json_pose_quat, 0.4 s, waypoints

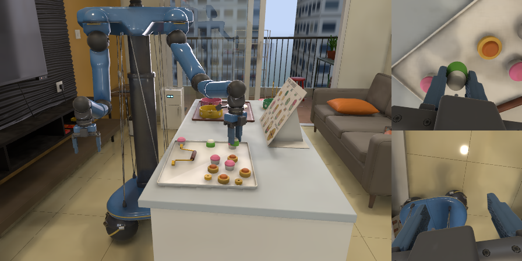R 452 -271 807, 5 0 -100, 0 -100 0, 94. L 680 390 895, 0 0 -100, 49 -87 0, 33. Base. Camera 1813 24 1361, -93 16 -34, 17 99 -1
{"right": {"position": [0.452, -0.271, 0.807], "rotation": [0.001, 1.000, 0.001, 0.025], "gripper": 0.094}, "left": {"position": [0.680, 0.390, 0.895], "rotation": [0.001, 0.968, 0.252, 0.001], "gripper": 0.033}, "base": [0.000, 0.000, 0.000]}

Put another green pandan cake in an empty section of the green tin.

{"right": {"position": [0.452, -0.271, 0.808]}, "left": {"position": [0.680, 0.390, 0.899], "rotation": [-0.001, 0.968, 0.253, 0.006], "gripper": 0.031}, "base": [-0.002, 0.000, 0.000]}
